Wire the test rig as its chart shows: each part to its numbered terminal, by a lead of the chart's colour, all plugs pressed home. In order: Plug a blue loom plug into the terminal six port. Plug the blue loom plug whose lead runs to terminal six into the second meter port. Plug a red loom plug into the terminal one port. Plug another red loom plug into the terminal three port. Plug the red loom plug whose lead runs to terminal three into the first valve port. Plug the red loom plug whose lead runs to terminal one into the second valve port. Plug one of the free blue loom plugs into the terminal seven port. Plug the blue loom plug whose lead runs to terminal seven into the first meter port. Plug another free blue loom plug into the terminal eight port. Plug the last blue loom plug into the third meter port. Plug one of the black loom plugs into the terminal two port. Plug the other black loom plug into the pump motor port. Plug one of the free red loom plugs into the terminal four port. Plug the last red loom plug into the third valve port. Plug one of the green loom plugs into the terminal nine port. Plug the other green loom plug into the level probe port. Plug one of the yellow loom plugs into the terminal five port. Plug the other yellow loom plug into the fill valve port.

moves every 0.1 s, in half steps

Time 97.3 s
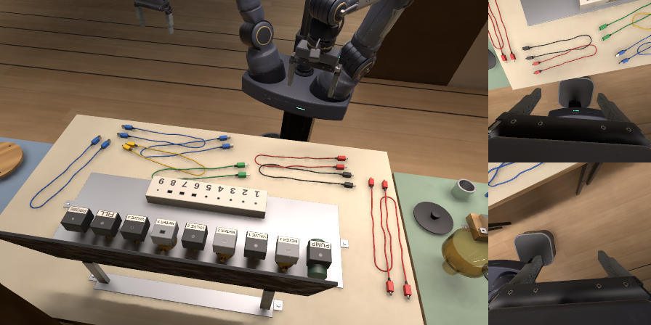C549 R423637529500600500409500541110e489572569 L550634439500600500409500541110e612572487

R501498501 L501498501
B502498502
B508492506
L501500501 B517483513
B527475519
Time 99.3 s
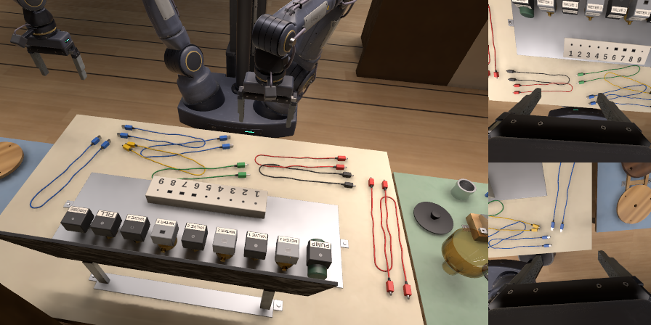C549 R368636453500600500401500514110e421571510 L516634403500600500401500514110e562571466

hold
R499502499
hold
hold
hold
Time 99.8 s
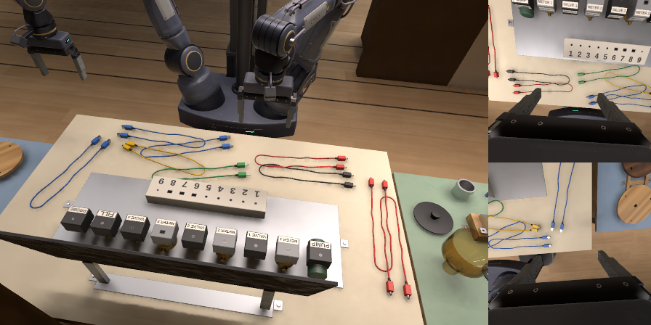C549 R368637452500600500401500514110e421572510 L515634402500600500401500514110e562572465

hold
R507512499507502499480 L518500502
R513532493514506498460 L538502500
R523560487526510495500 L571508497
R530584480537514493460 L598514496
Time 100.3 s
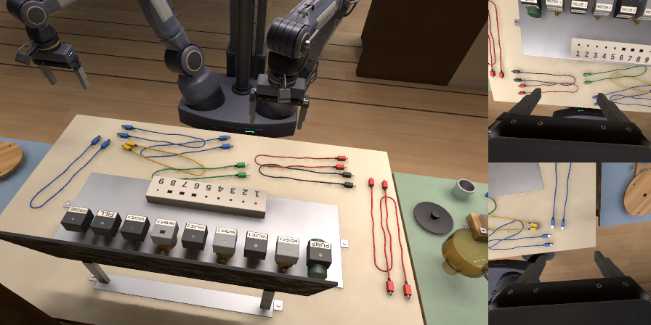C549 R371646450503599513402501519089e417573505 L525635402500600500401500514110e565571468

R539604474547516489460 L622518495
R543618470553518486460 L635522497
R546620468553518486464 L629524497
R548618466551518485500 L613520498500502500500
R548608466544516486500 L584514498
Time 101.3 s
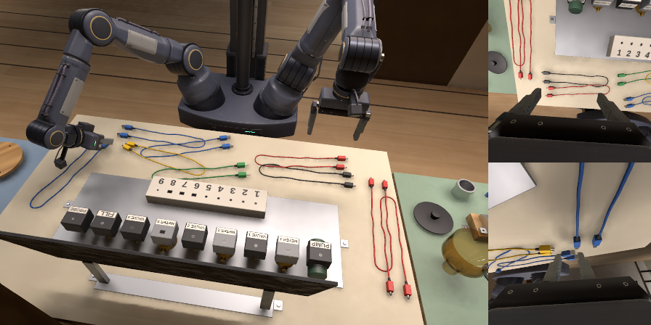C549 R389687437528571564409499541031e398602459 L561642400500600500401500515110e574572477

R504502499
hold
R501500501
R501500501
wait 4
R501496504 L501498504
hold
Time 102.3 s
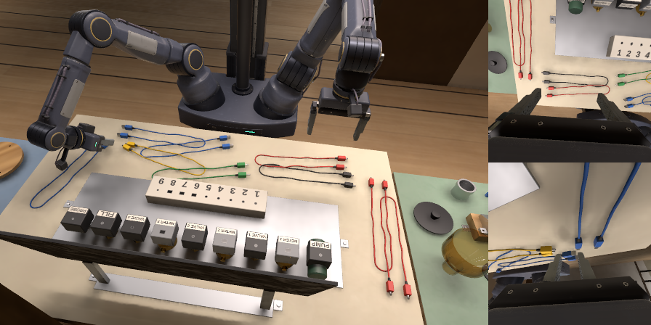C549 R389688436528571565409500540031e398602458 L561642400500600500401500515110e574572477

hold
hold
R500512500 L501500501
R500526500500502500500
R501544501
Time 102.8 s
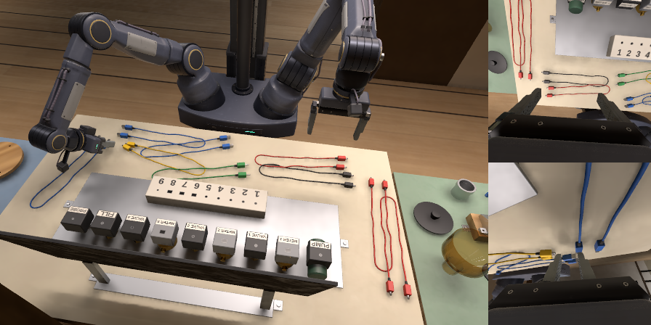C549 R389691436529571565409500541031e398604457 L561642400500600500401500515110e574572477

R501550501
R501550501
R501556501497500497469
R496502498500500500500
R496502501
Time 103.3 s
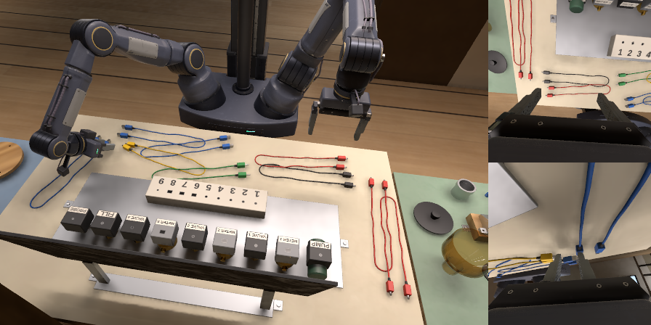C549 R389692435527569567409496541031e398607454 L561643400500600501401500515110e574572477

R498502507494500497510
hold
R501504504499500499516
R503504503
R500502503
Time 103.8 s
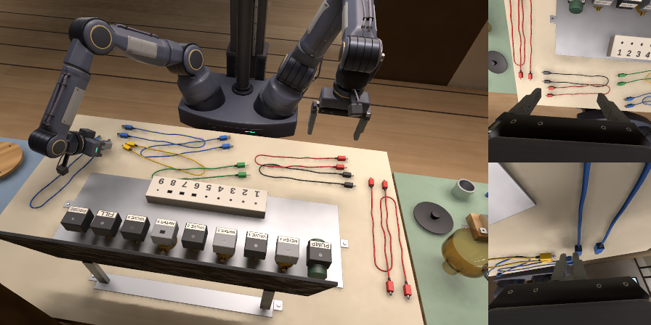C549 R389692435528569567409498541012e398606455 L561642400500600500401500515110e574572477

R500500503
R501498504
hold
hold
R500490500
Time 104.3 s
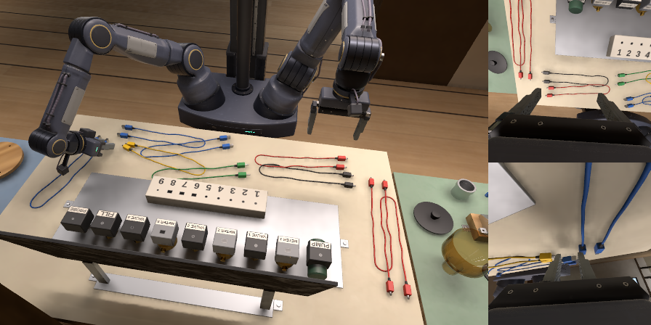C549 R389692436529569566409498541031e398606455 L561642401500600500401500515110e574572477

R500480500
R501468501
R501462501
R501462501
R501466501
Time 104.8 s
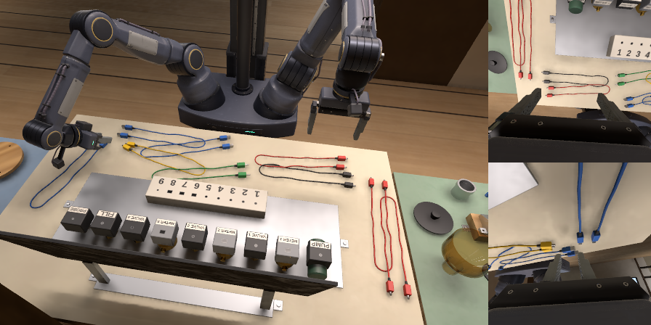C549 R389683436529569566409498541031e399602458 L561642401500600500401500515110e574572477

R501478504
hold
hold
hold
R494496503
R487494507497498500500
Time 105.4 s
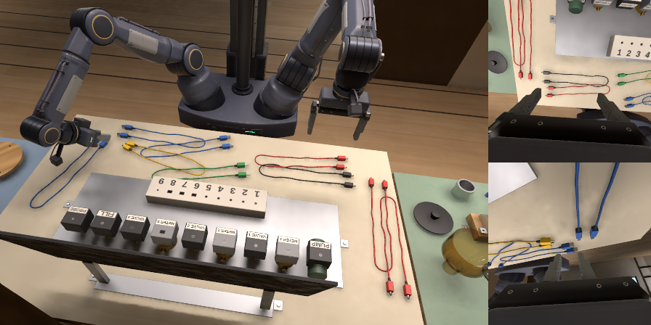C549 R388681436529569566409498541031e399601459 L561642400500600500401500515110e574572477

R480496511496496498500
R478502512496494498500
R481508509
R484510509497496500500
R490506507
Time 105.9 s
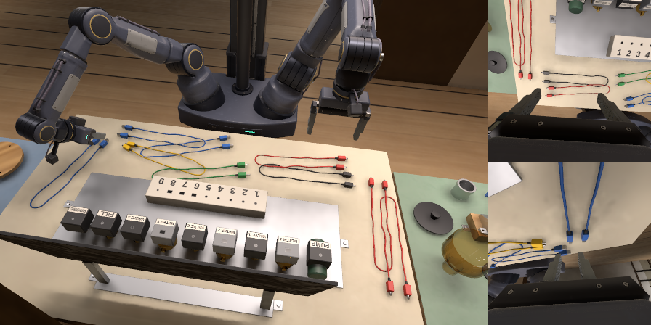C549 R383683438527571565407500538031e398601460 L561642400500600500401500515110e574572477

R496502504500498500500
hold
R500500503
hold
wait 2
R501512501
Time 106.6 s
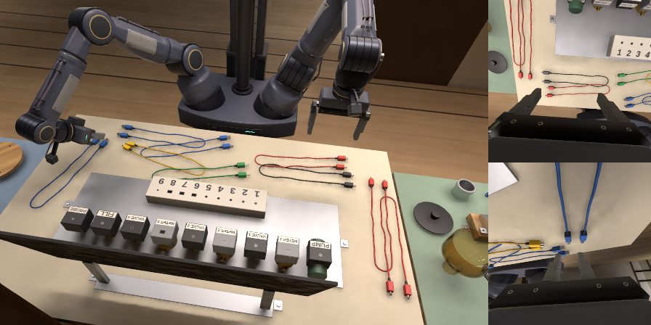C549 R382683438526571566407500537031e398601460 L561642400500600500401500515110e574572477

R501526501
R501542504500498500500
R501548504
R501542504
R500526503
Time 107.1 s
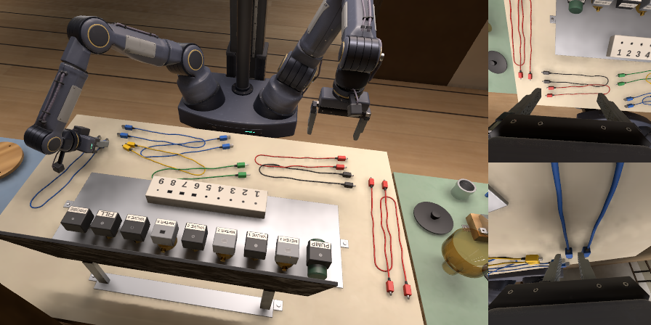C549 R382693439526570566407500537031e396606457 L561642400500600500401500515110e574572477

R501510501497500500500
hold
hold
R500498500500500500469
hold
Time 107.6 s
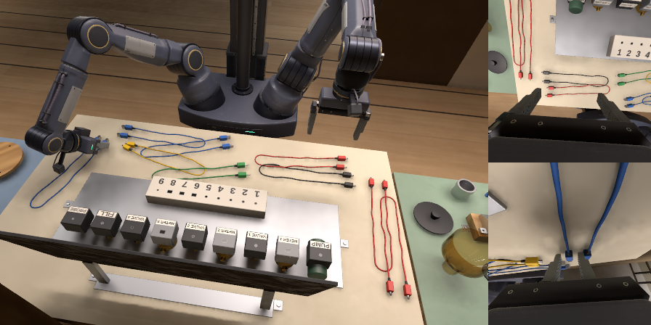C549 R382694439526571565407500537031e396606457 L561642401500600500401500515110e574572477

hold
hold
hold
hold
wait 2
R504488502496504501500
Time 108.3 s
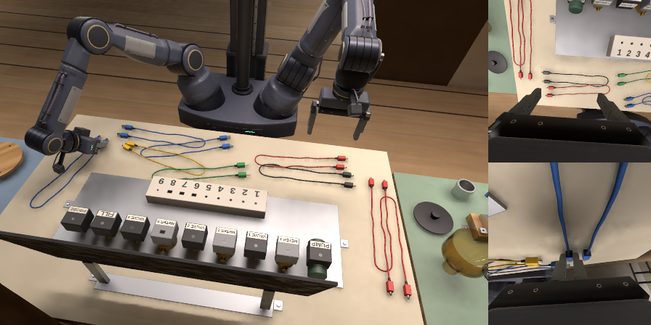C549 R382694439526571565407500537013e396606457 L561642400500600500401500515110e574572477

R509474497490506504500
R519456491483514508500
R533442483476520512500
R553430469468530519500
R575428457461536523500
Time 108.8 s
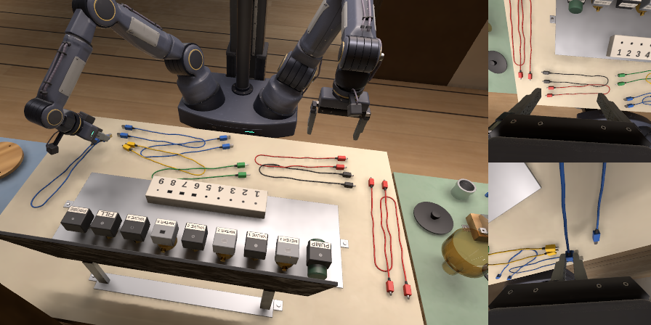C549 R391681434527585544415499553013e401593467 L561642401500600500401500515110e574572477

R592434443460540527500
R605440434459544533500
R613450427462546536500
R613462427466546537500
R614474423469546540500
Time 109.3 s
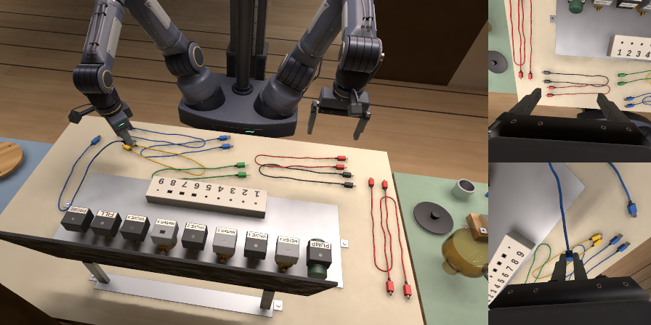C549 R419668416507600506442499581013e416577483 L561642401500600500401500515110e574572477

R614484423472546543500
R616492422475546546500e561496437
R618496422479548547500e585508406
R619498419483548549500e615524386
R614500420487548551500e642546380
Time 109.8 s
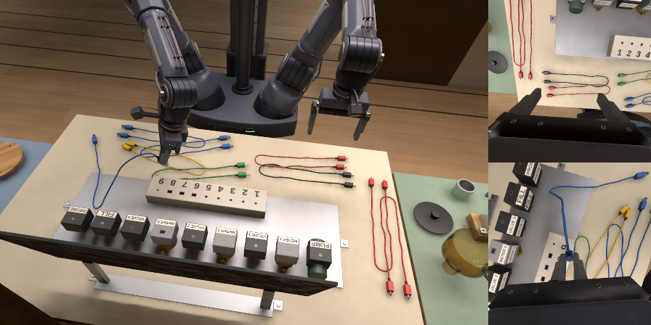C549 R448667395465593494479499598013e435577466 L561642400500600500401500515110e574571477

R606508426491546552500e656568383
R593518435494542549500e655592393
R568532453497534541500
R546538468500526533500
R525534482501516521500
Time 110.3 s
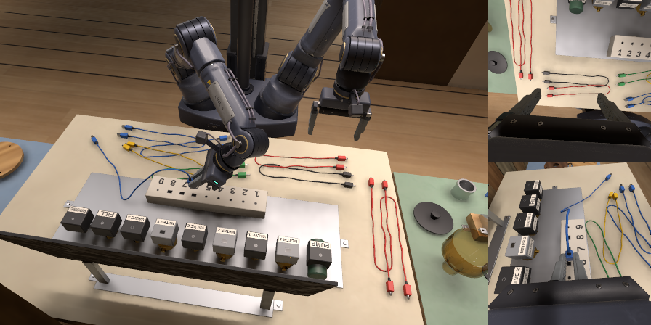C549 R468674381433574508511500599013e470599441 L561642400500600500401500515110e574571477

R510524493501508513500
R501512501500504506500
R499508501500502503500
R499504501
hold
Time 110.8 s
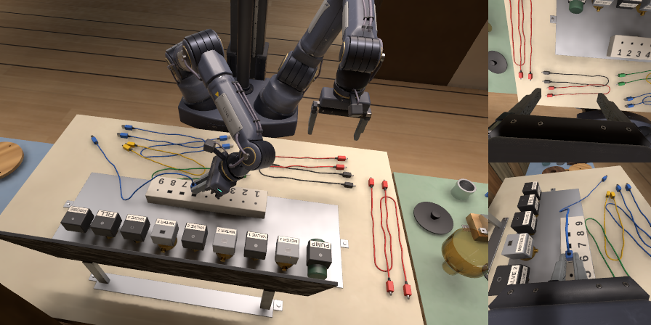C549 R469677381430571510514500599013e475605438 L561642400500600500401500515110e574571477

hold
hold
R499500501
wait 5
R497498503
hold
R497498503
hold
hold
R497500503
R496506504
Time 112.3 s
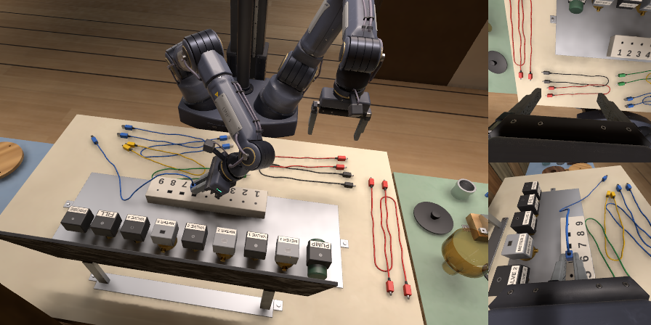C549 R469677381430571510514500599013e474605438 L561642400500600500401500515110e574571477

R494510503
R497510503
R497510503
R497512503
R499512501
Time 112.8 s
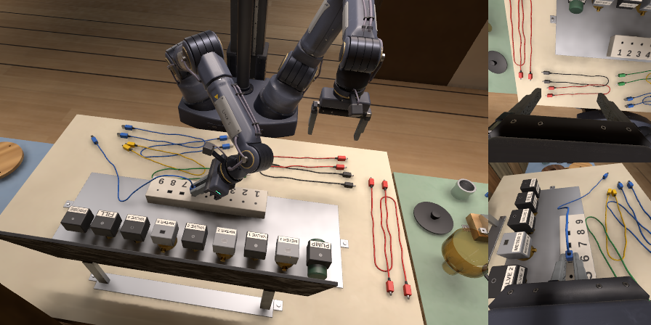C549 R468680381430571510514500599013e474606438 L561642400500600500401500515110e574571477

R497512503
R497514503
R497514503500500500500
R497518503
R497520503
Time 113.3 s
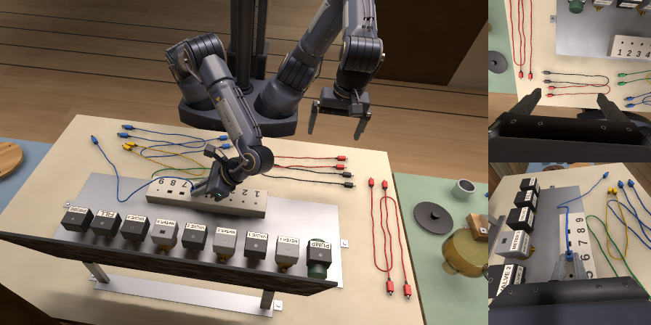C549 R468681381429570509514501599013e475607437 L561642401500600500401500515110e574571477

R497524503
R497520503
R497526503
R497530503
R499500501501500499500
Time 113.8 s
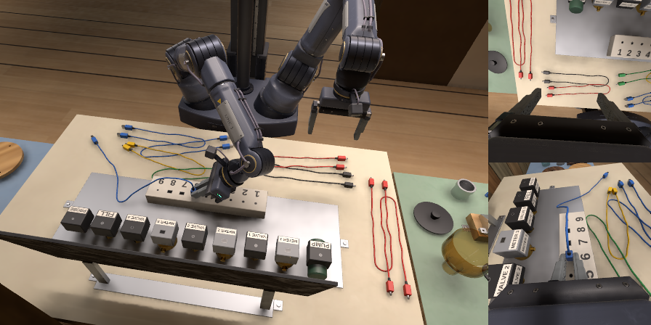C549 R468683381428569510514501599013e476608437 L561642401500600500401500515110e574571476

R497500503502500496500
hold
R497500503
hold
hold
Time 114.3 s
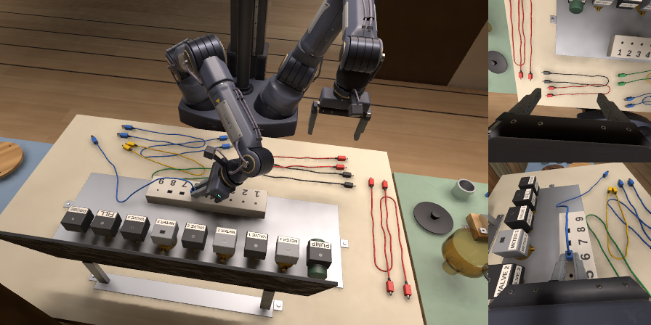C549 R468682381429570510514500599013e476608437 L561642400500600500401500515110e574571477

R497500503499500499518
hold
hold
hold
R500496503
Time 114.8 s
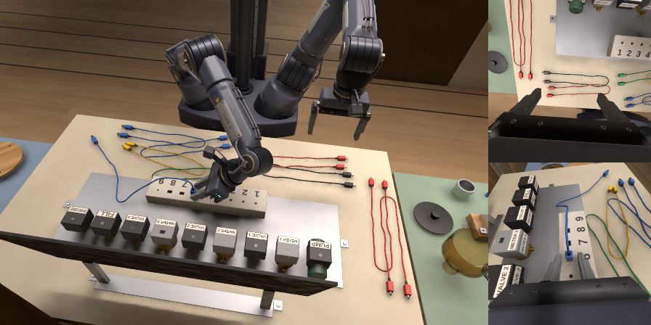C549 R468683381430570510514500599031e475607437 L561642400500600500401500515110e574571477

R507484502500500494500
R514468503499500487500
R520448509497500476500
R522432518495500466500
R522416526492500453500
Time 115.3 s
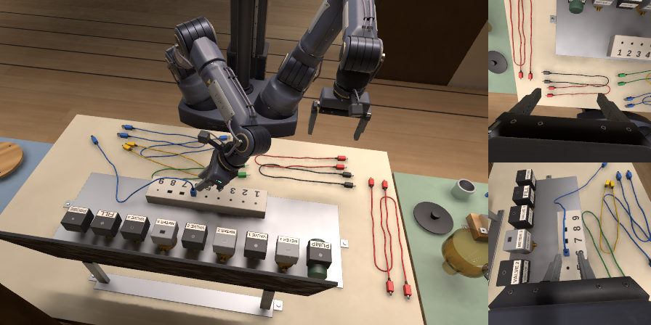C549 R472673382441580508514500599031e470599441 L561642400500600500401500515110e574571477

R519410535490500443500
R513420537492500445500
R509430536494500450500
R506450527496500463500
R502468517497500476500
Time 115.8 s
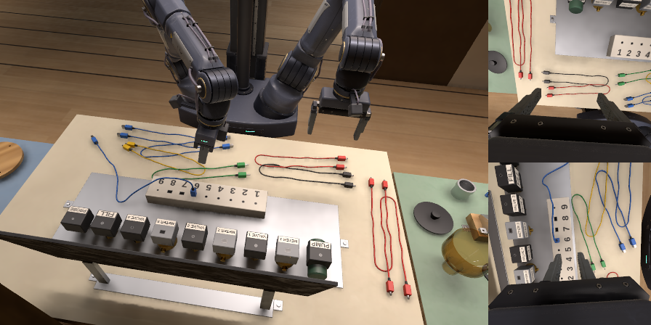C549 R476654390481598502514501599031e450581456 L561642401500600500401500515110e574571477

R500484508
hold
R500500503
hold
B500502500
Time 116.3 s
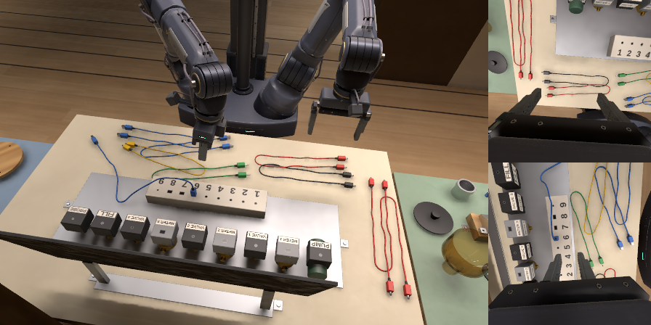C549 R476653391486599502514501599031e447580458 L561642400500600500401500515110e574571477

B500510501
B501523502
R504498502500500500500 B501533502
B501531502
B500517501
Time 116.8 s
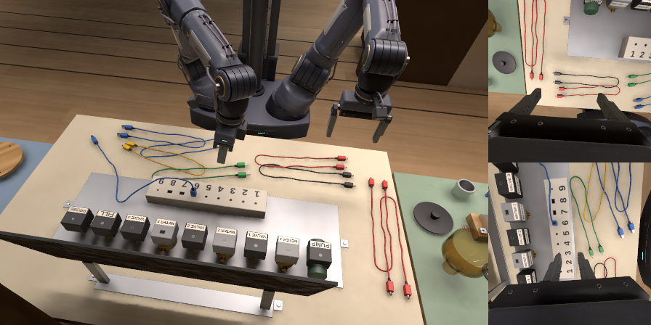C549 R490652389485599502513500599031e458580456 L575642399500600500401499514110e585571475

hold
hold
hold
hold
hold
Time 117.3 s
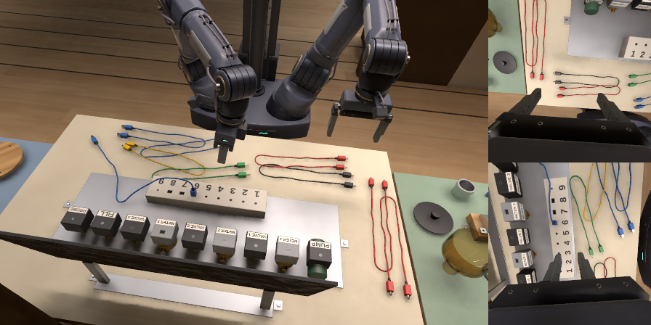C549 R489653389486599502513500599031e459580456 L574642399500600500401500514110e586571475

hold
hold
R488502508500494497500
R474504516500486494500
R451508527499474490500
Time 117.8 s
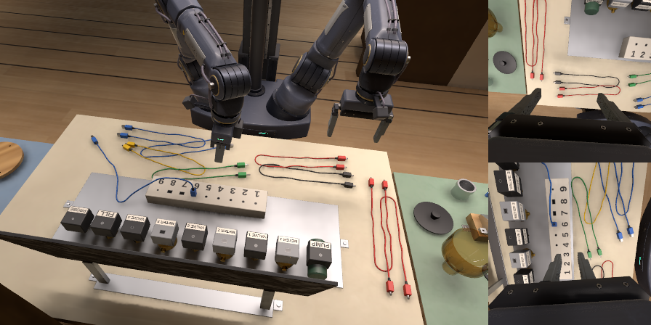C549 R486653390487599501509500600031e457579457 L574642399500600500401500514110e586571475

R435512536499462484500
R415518544501450480500
R405520551504444477500
R396520553506442478500
R398520555509440478500
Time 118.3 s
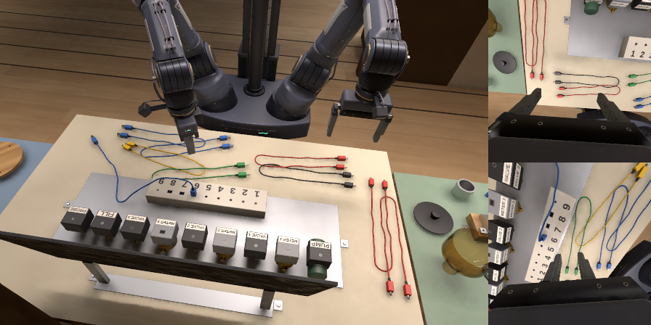C549 R462658402506600502461500592031e438576471 L574642399500600500401500514110e586571475

R395522555512438478500
R395522555515438481500
R394522553515440483500
R394522553516440485500
R395522552519440485500
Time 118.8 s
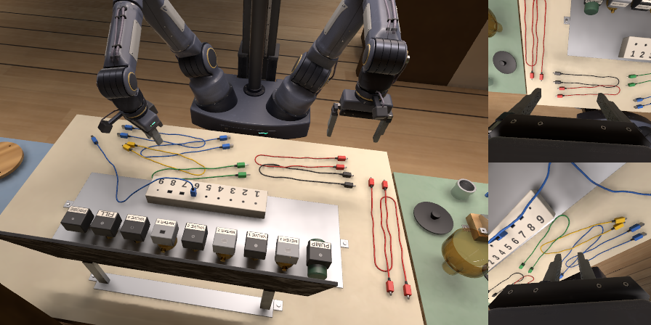C549 R435664416517596521420501559031e427578476 L574642399500600500401500514110e586571475

R395522552522438488500
R392522552522438491500
R394522550521438494500
R394522550524438497500
R395522549524438499500
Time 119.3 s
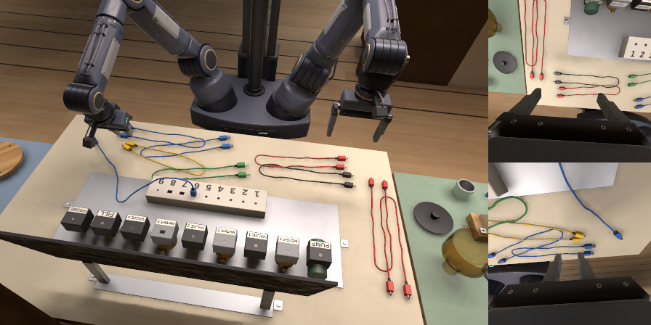C549 R410670427507589544401501515031e420584471 L574642399500600500401500514110e586571475

R392524549524438502500e475524485
R394526548525438504500
R401528544522438506500
R412532538521438508500
R424532533518444510500
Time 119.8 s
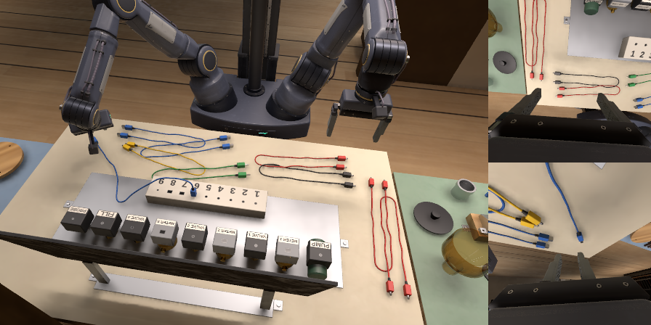C549 R382678440473577558410501457031e415589468 L574642399500600500401500514110e586571475

R443530524515454510500
R463524516510466507500
R480516508505480506500
R490506504501490504500
R496502501500494503500
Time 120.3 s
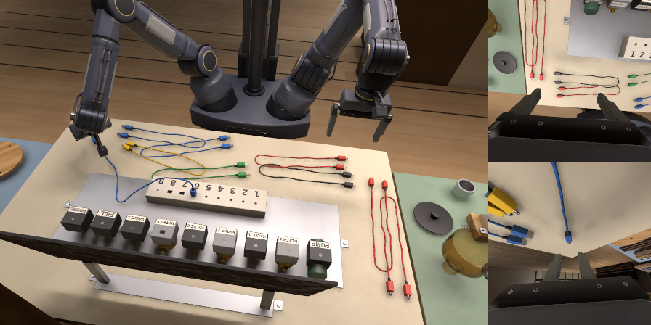C549 R374683442457571556421500439031e414590467 L574642399500600500401500514110e586571475

hold
R500500503500498500500
hold
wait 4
R503498500
hold
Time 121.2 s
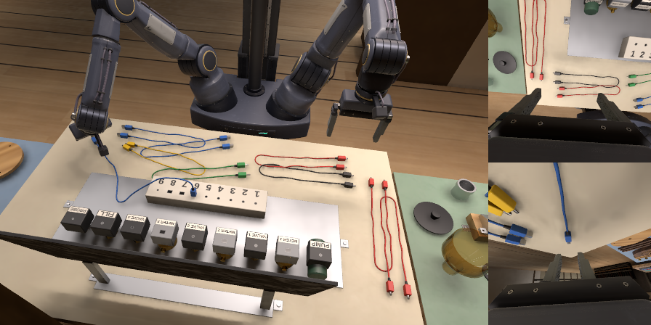C549 R374683443456571555422500438031e414590468 L574642399500600500401500514110e586571475

hold
hold
R501512501
R501526501
R501542504
R501548504501502501500
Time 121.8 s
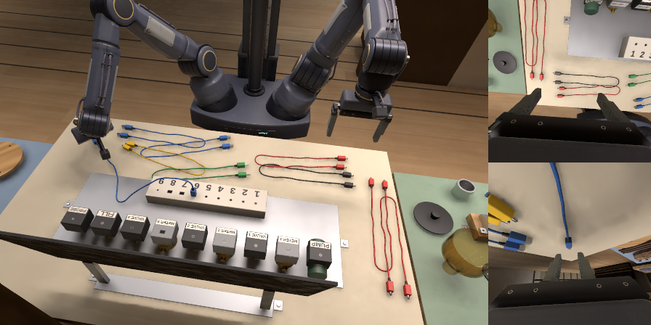C549 R374688442456571555422500438031e413592465 L574642399500600500401500514110e586571475

R500540503
R501526501
R501510501
hold
hold
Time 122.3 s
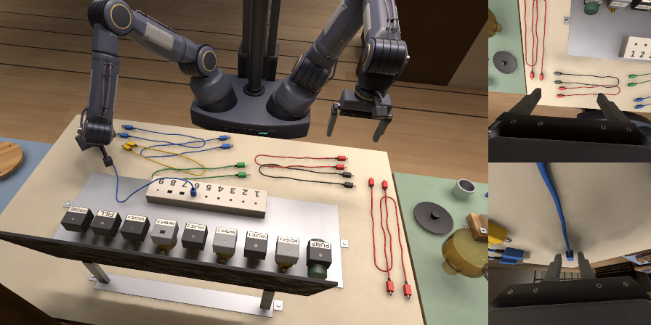C549 R374694443456570556421500438031e412596462 L574642399500600500401500514110e586571475

R501498501499500499469
hold
hold
hold
hold
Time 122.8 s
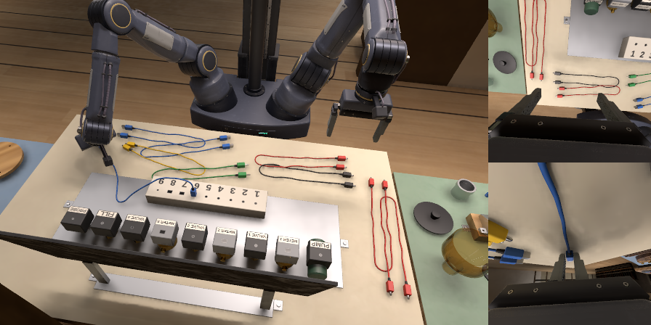C549 R375694443457571556421500438015e412595462 L574642399500600500401500514110e586571475

hold
hold
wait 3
R503488500496500498500
R506474497493500496500
R512454492488502490500
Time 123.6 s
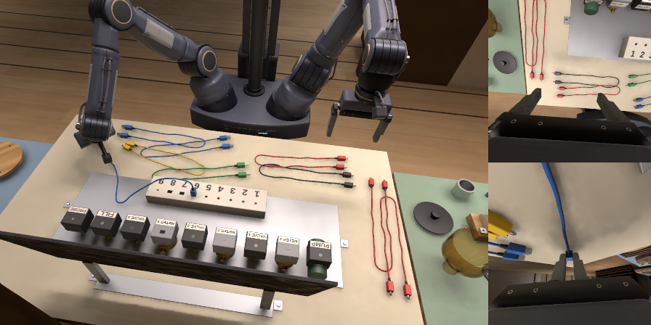C549 R375692442458573554421500438013e412593464 L574642399500600500401500514110e586571475

R519436482482504487500
R532418467475504482500
R548410455474504481500
R560406444472506479500
R566406436474508481500
